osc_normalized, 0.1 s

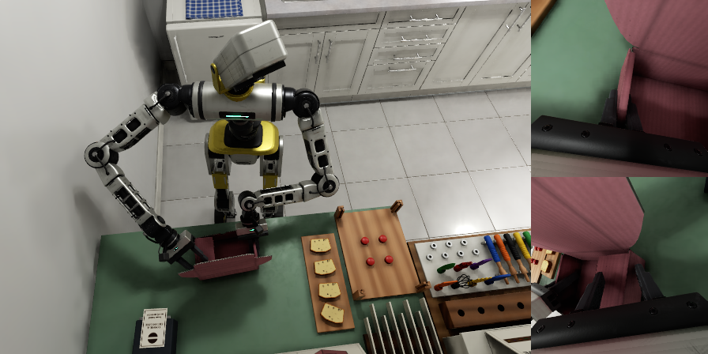R 516 -128 70, 41 65 -64, 52 -74 -42, 50. L 456 67 25, 65 14 -75, 22 -98 0, 9. Base. Camera 833 101 1266, -49 0 -87, -3 100 1

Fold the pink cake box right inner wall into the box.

[-0.008, 0.000, -0.022, -0.053, -0.017, -0.049, 0.09, 0.000, 0.000, 0.000, 0.000, 0.000, 0.000, 1.00, 0.000, 0.000, 0.000]
